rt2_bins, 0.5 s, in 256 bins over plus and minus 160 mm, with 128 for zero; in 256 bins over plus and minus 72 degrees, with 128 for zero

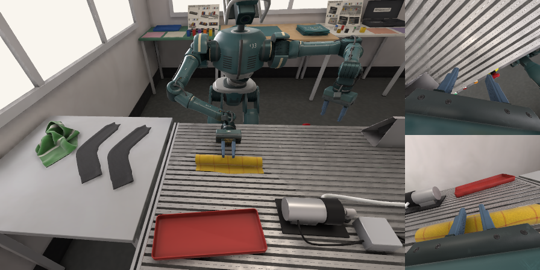R 630 -56 57, 99 -1 -15, -1 -100 -1, 30. L 417 412 116, 6 5 -100, -74 -66 -8, 62. Base. Camera 1173 -95 646, -74 -9 -66, -9 100 -4

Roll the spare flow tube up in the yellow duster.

0 127 128 122 128 128 128 185 128 128 128 128 128 128 111 128 128 128
